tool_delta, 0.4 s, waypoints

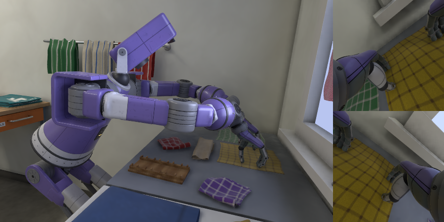R 364 362 809, 0 100 0, 96 0 -28, 45, tips 15 17 124, 21 77 125, 4 77 125, -13 78 121. L 418 362 982, 0 100 0, -96 0 28, 45, tips 15 -17 124, 21 -77 125, 4 -77 125, -12 -77 122. Base. Camera 1157, 1 21 98, 100 -6 0

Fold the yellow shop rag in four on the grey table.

R499500503500500500494t500504501i500496500m500496501r500496500 L500501503500500500494t500496500i500504500m500504500r500504500
